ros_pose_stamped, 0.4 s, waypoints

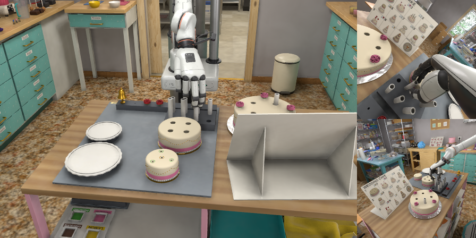R 630 103 125, -1 0 -100, 97 25 -1, 28, tips 21 42 177, 34 91 178, 9 91 178, -14 57 94, -30 56 84. Base. Camera 1763 181 694, -86 -11 -50, -12 99 -2
pose: {position: {x: 0.6296, y: 0.1031, z: 0.1245}, orientation: {x: -0.611, y: -0.792, z: 0.003, w: 0.003}}
gripper: {position: 0.0278}
thumb: {thumb_x: 0.0213, thumb_y: 0.0421, thumb_z: 0.1766}
index: {index_x: 0.0337, index_y: 0.0911, index_z: 0.1784}
middle: {middle_x: 0.0088, middle_y: 0.0911, middle_z: 0.1784}
ring: {ring_x: -0.0139, ring_y: 0.0569, ring_z: 0.0938}
little: {little_x: -0.0300, little_y: 0.0556, little_z: 0.0841}
base: {forward: 0.0000, left: 0.0000, turn_left: 0.000}

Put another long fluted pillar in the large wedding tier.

pose: {position: {x: 0.6296, y: 0.1031, z: 0.1225}, orientation: {x: -0.609, y: -0.793, z: 0.001, w: 0.000}}
gripper: {position: 0.0209}
thumb: {thumb_x: 0.0213, thumb_y: 0.0461, thumb_z: 0.1766}
index: {index_x: 0.0337, index_y: 0.0861, index_z: 0.1784}
middle: {middle_x: 0.0088, middle_y: 0.0861, middle_z: 0.1784}
ring: {ring_x: -0.0140, ring_y: 0.0568, ring_z: 0.0939}
little: {little_x: -0.0295, little_y: 0.0557, little_z: 0.0841}
base: {forward: 0.0003, left: 0.0007, turn_left: 0.000}
